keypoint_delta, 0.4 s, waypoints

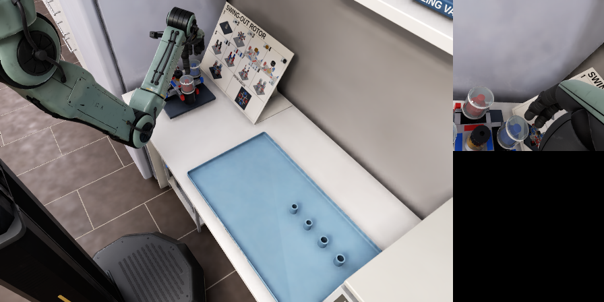R -145 757 1023, -1 100 1, 13 -1 99, 90, tips 19 1 148, 31 111 150, 8 110 149, -13 48 79. Base. Camera 949, -1 79 62, 100 2 0

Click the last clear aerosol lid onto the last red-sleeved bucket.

R506499495499499493500501502t500500500i500500500m500500500r500500500 B500500500
